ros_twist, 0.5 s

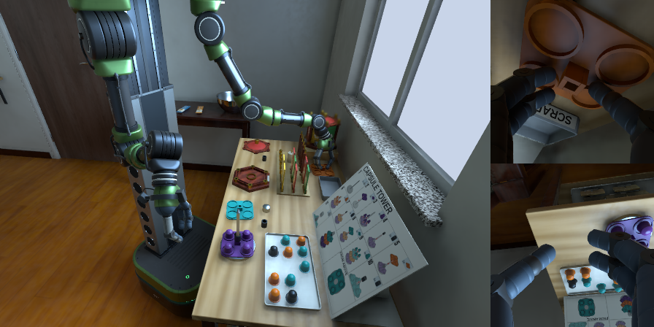R 416 -347 201, 19 8 -98, -41 91 0, 31, tips 0 -25 145, 12 23 146, -12 23 146. L 580 492 28, 20 -41 -89, 67 72 -19, 31, tips 0 24 146, 12 -23 147, -12 -24 147. Base. Camera 809 -675 722, -44 73 -53, 85 53 3

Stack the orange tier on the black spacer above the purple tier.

right_twist: {linear: {x: 0.000, y: 0.000, z: 0.000}, angular: {x: 0.00, y: 0.00, z: 0.00}}
right_gripper: {position: 0.031}
right_thumb: {thumb_x: 0.000, thumb_y: 0.000, thumb_z: 0.000}
right_index: {index_x: 0.000, index_y: 0.000, index_z: 0.000}
right_middle: {middle_x: 0.000, middle_y: 0.000, middle_z: 0.000}
left_twist: {linear: {x: 0.000, y: 0.000, z: 0.000}, angular: {x: 0.00, y: 0.00, z: 0.00}}
left_gripper: {position: 0.020}
left_thumb: {thumb_x: 0.000, thumb_y: -0.012, thumb_z: 0.000}
left_index: {index_x: 0.000, index_y: 0.012, index_z: 0.000}
left_middle: {middle_x: 0.000, middle_y: 0.012, middle_z: 0.000}
cmd_vel: {linear: {x: 0.000, y: 0.000}, angular: {z: 0.000}}
